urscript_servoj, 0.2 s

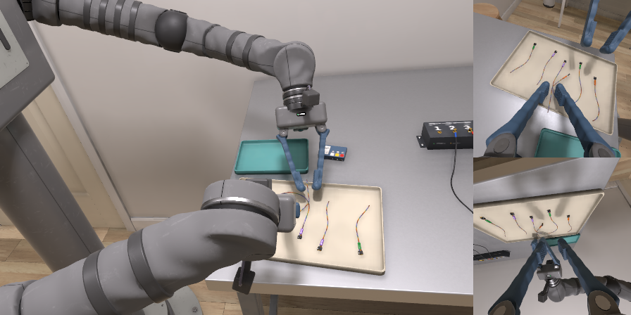R joints 47 36 -40 78 -113 91 90, 610 -147 94, 7 74 -67, -100 9 0, 26. L joints 64 12 -68 50 -103 72 -82, 675 -45 40, 6 -67 -74, -100 -8 0, 13. Camera 663 -581 548, -18 77 -61, 98 10 -15
servoj([0.8152, 0.6288, -0.7046, 1.3654, -1.9670, 1.5920, 1.5737]) # right
rq_move(202) # right
servoj([1.1189, 0.2030, -1.1884, 0.8703, -1.7977, 1.2539, -1.4256]) # left
rq_move(228) # left

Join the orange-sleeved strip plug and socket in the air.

servoj([0.8142, 0.6289, -0.7041, 1.3658, -1.9665, 1.5915, 1.5720]) # right
servoj([1.1164, 0.2017, -1.1882, 0.8670, -1.7975, 1.2514, -1.4280]) # left
